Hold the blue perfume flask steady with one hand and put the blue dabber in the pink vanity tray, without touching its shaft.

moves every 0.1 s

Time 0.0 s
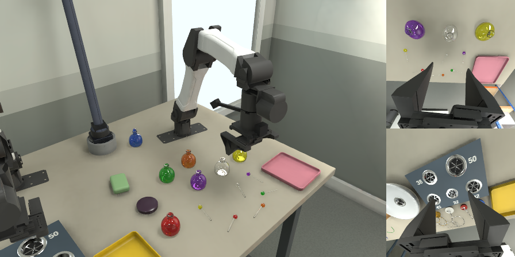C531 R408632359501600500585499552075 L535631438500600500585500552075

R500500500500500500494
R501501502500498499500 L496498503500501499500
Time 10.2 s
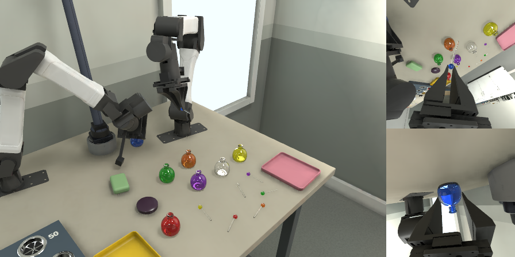C531 R450649495509550586400504508048 L495616471515594468591475467010

L549507472514508495500
L552508473513511496500
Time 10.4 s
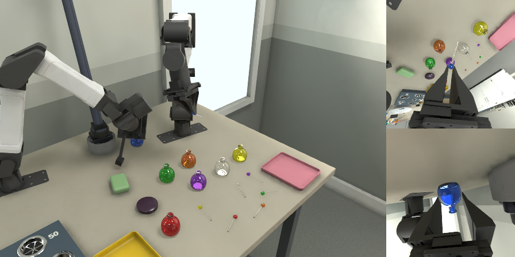C531 R450649495509550586400504508048 L507618464518596479588475460010

L554510474512513498500
L555513476511515499500
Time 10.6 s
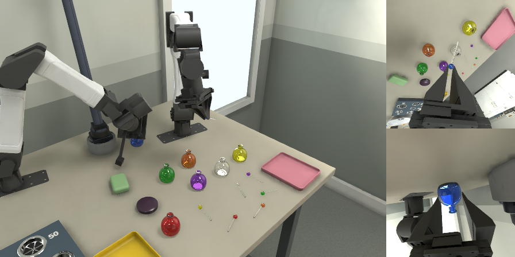C531 R450649495509550586400504508048 L514619461518597484586476454010

L556516477510516499500
L556517478510516500500
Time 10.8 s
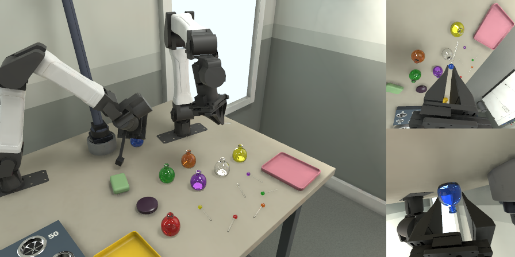C531 R450649495509550586400504508048 L524621457517598489581480445010

L555519479509516500500
L553522481508517501500
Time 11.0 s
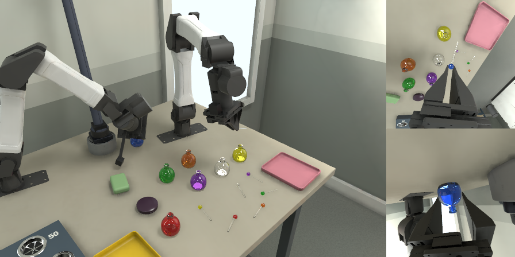C531 R450649495509550586400504508048 L535624453517598494575484436010

L551525483508517502500
L550527485508517502500
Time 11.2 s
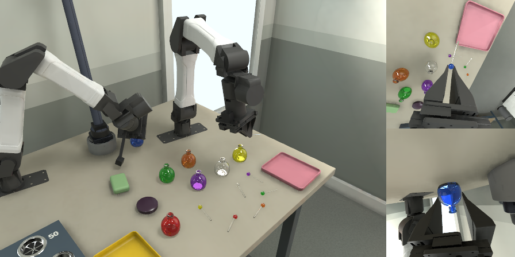C531 R450649495509550586400504508048 L547630449515599499566489426010

L551529486507518502500
L550531489506518502500
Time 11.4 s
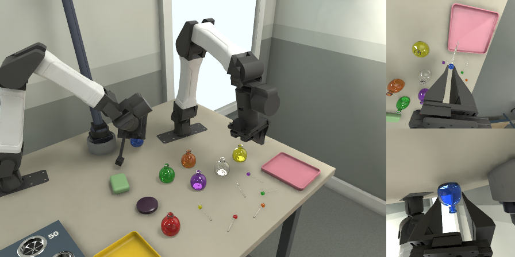C531 R450649495509550586400504508048 L556635447514599502557494418010

L547533493506517502500
L541534496506516502500
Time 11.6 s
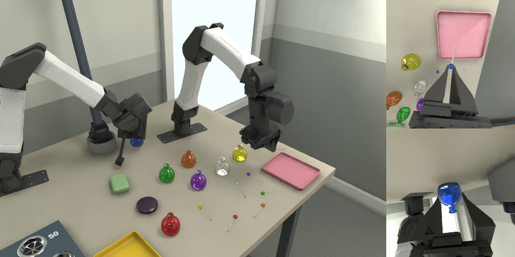C531 R450649495509550586400504508048 L563639446513599504550497414010

L535533498505514501500
L525527499504510500500
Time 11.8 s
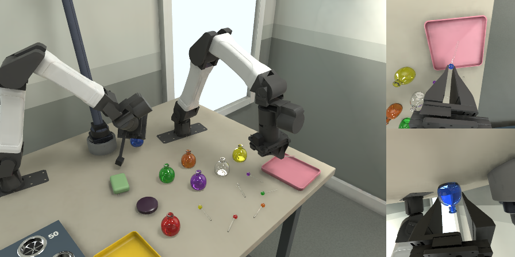C531 R450649495509550586400504508048 L570646446512599506541501409010

L517522499503507499500
L509514499
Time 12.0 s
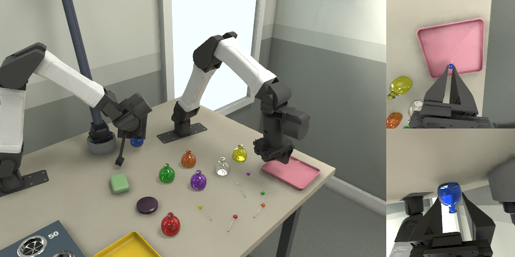C531 R450649495509550586400504508048 L574651446512599508536503407010

L504509499
hold
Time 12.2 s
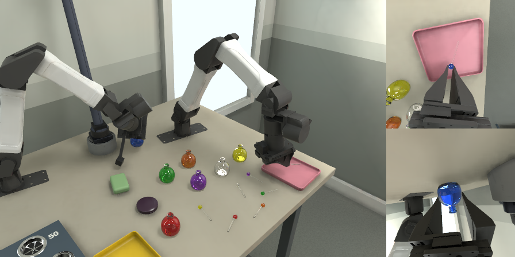C531 R450649495509550586400504508048 L575653445513599508534504406010

hold
hold
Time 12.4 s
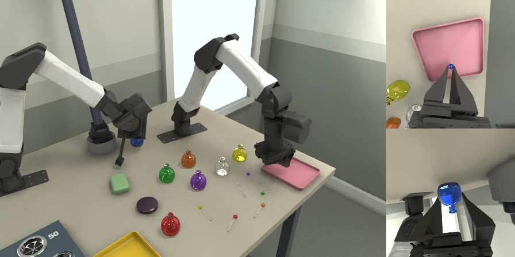C531 R450649495509550586400504508048 L576653445513599508534504406010

L500505500
L500510499
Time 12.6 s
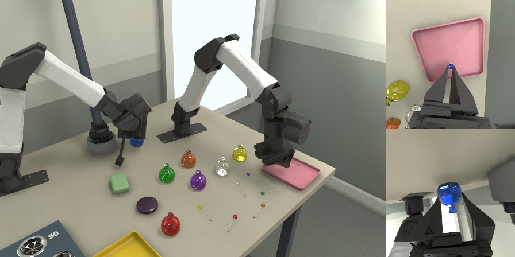C531 R450649495509550586400504508048 L575654445512599508534504406010

L500514499
L501515499
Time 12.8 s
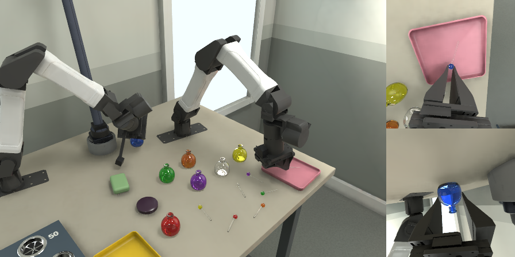C531 R450649495509550586400504508048 L575656445512599508534504406010

L501514500
L500511501
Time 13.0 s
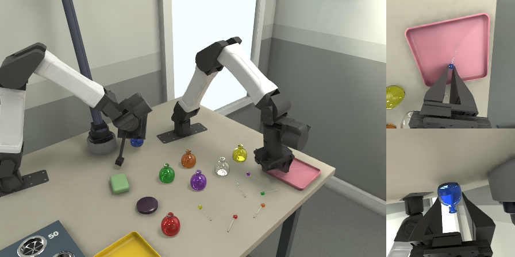C531 R450649495509550586400504508048 L576659445513599508534503406010

L500508501
L500506500
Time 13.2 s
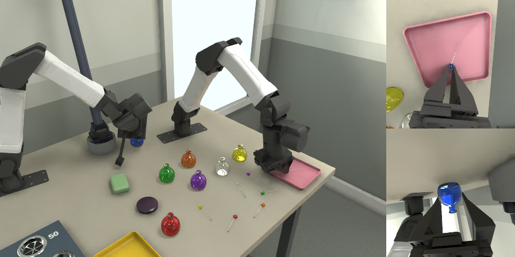C531 R450649495509550586400504508048 L576660445513599508534503406010

hold
hold
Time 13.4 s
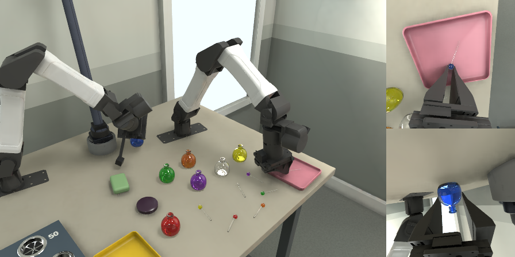C531 R450649495509550586400504508048 L576660445513599509534504406010

hold
L499503500500501501506
L499502500500501501511
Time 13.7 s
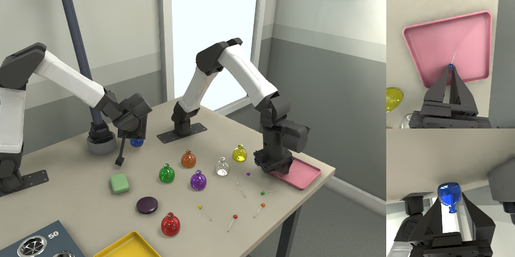C531 R450649495509550586400504508048 L576660445513599509534504406016

hold
R499502499499500501510 L498500500500500501504
